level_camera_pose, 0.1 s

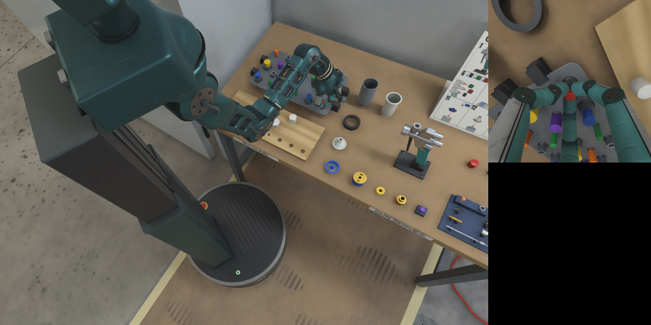R 171 937 670, 0 100 0, -100 0 8, 6, tips 0 -10 151, 10 6 151, -10 6 151. Base. Camera 981, -11 90 42, 99 13 0
R543734417500600500400500508006t500500500i500500500m500500500 B500500500

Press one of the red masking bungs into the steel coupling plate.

R543734417500600500400500508015t500520488i474484480m527485480
